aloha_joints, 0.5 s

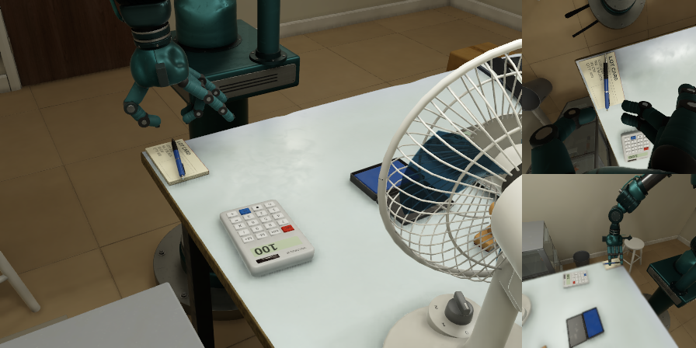R joints -55 31 115 -8 37 -107, 274 426 91, -11 3 -99, -97 23 11, 36, tips 0 -29 128, 35 99 132, 12 25 131, -12 25 131, -35 96 134. Camera 532 1214 543, -40 -72 -57, -88 48 0
[-0.958, 0.536, 1.999, -0.132, 0.638, -1.869, 0.28, 0.000, -0.029, 0.128, 0.035, 0.099, 0.132, 0.012, 0.025, 0.131, -0.012, 0.025, 0.131, -0.035, 0.096, 0.134]

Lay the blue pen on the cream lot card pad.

[-0.957, 0.506, 1.901, -0.147, 0.769, -1.846, 0.39, 0.000, -0.034, 0.129, 0.035, 0.102, 0.130, 0.012, 0.033, 0.131, -0.012, 0.033, 0.131, -0.035, 0.102, 0.130]
